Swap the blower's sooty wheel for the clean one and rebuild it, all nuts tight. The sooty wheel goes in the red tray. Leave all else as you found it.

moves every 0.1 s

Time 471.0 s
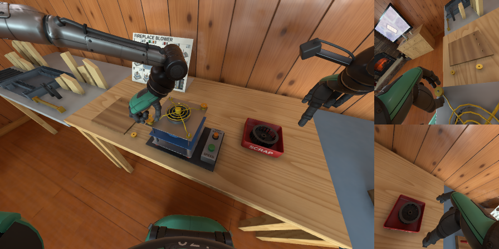C549 R591562323500600500561500579096t515488623i523606624m506606626r490540566l478539560e632527240 L470578329500600500600500503031t515476624i524430625m506430626r490460566l479460559e425502297 E504541

Lt500496500i500504500
Lt500496500i500504500m500505500
L500500500500501499500t500497500i500504500m500504500
L500500499500503500500t500497500i500504500m500499500
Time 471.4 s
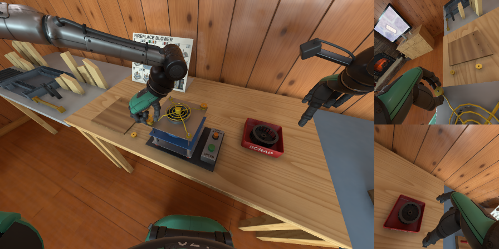C549 R591562323500600500561500579096t515488623i523606624m506606626r490540566l478539560e632527240 L470578329500600500600500502021t516472624i524436625m506436625r490460566l479460559e424502297 E504541

L500500499500509500500t500502500i500505500
L500500500500518500500t499500500i499500500m500501500
L500499500501534500500t500493498i499503499m500505499r500500499e486493490
L500499500501548500500t501486497i499506498m500508498r500500497l500500498
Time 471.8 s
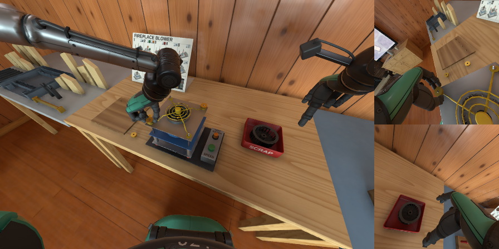C549 R591562323500600500561500579096t515488623i523606624m506606626r490540566l478539560e632527240 L470578329501600500593499464020t516471624i524436626m506436625r490460566l479460559e421500295 E504541

L500499499501554501500t501482495i499509497m500509497e467496479
L499499500501555501500t501484495r500500497l501500497
L499499500500555501500t500483495i498509497m500508497r500500497e454508469
L499499500500555500500r500500497l501499498e449523465
